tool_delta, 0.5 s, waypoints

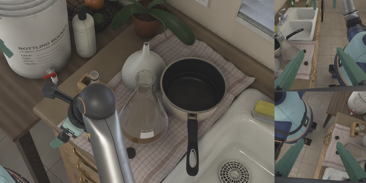R -144 888 464, -37 90 23, 48 -3 88, 80. L -331 882 633, 67 56 -49, -57 -4 -82, 80. Camera 1339, 2 84 54, 100 -2 0

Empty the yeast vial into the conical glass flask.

R493500515 L487499509
